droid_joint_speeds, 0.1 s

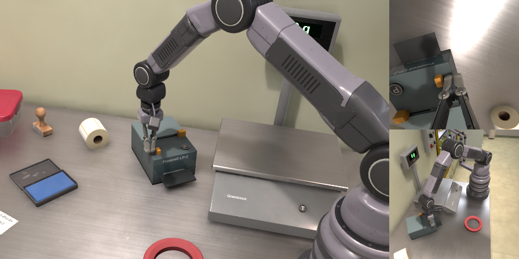R joints -6 58 83 0 40 26, 519 55 1011, 0 0 -100, 34 94 0, 0. Camera -112 607 1614, 56 -63 -55, -71 -70 8

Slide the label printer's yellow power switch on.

[0.03, 0.03, 0.03, 0.00, -0.07, -0.03, 1.00]
